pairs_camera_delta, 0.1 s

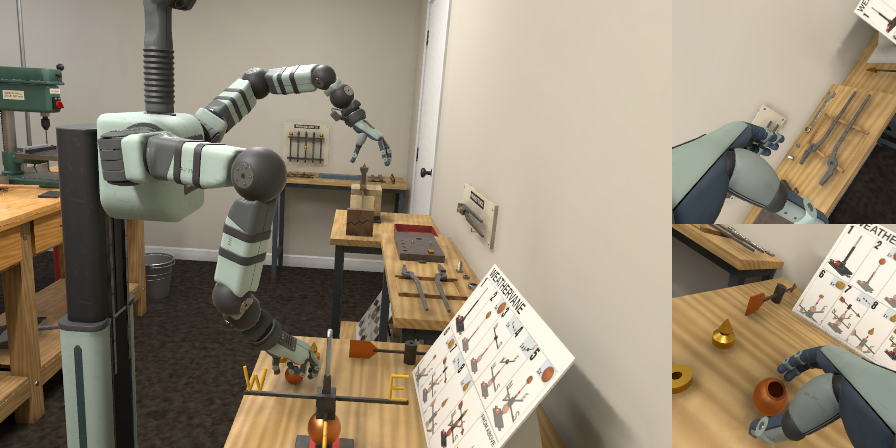R -87 306 1109, -4 82 58, 100 6 -1, 57, tips 12 4 105, 20 73 105, 6 74 105, -8 34 55. L 98 -182 1535, -6 97 23, -98 -11 19, 81, tips 13 10 103, 18 -89 104, 3 -89 105, -11 -90 102. Base. Camera 582, 5 -97 -23

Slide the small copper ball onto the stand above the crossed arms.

R: position x=-1 y=+5 z=+3 rotation rx=-0.1 ry=+0.0 rz=-0.1 grip=-7 thumb thumb_x=+0 thumb_y=+4 thumb_z=+0 index index_x=+0 index_y=-3 index_z=+0 middle middle_x=+0 middle_y=-3 middle_z=+0 ring ring_x=+0 ring_y=+0 ring_z=+0 | L: position x=+0 y=+0 z=+0 rotation rx=-0.1 ry=+0.0 rz=+0.0 | base forward=+0 left=+0 turn_left=+0.0
